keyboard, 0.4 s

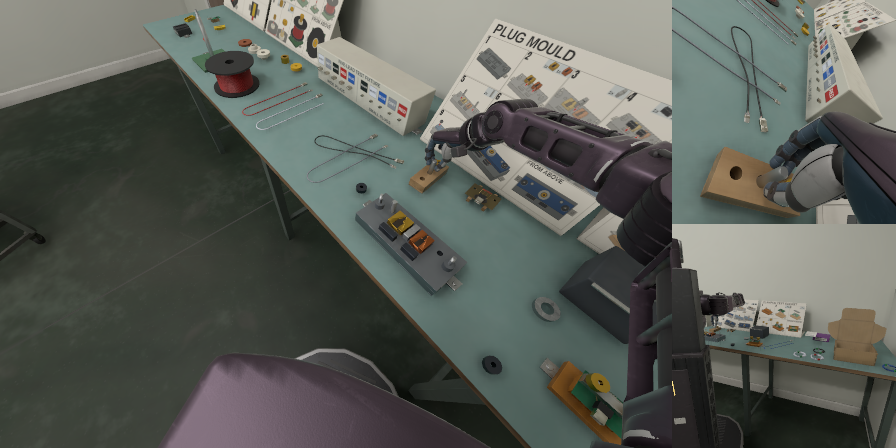R 239 440 466, 0 100 0, -41 0 91, 12, tips 12 27 105, 20 52 106, 6 52 105, -8 34 56, -18 33 50. Base. Camera 498, 0 84 55, 100 0 0

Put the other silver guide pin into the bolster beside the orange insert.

> x12 thumb 0 4 -2 index 0 -3 -1 middle 0 -5 0
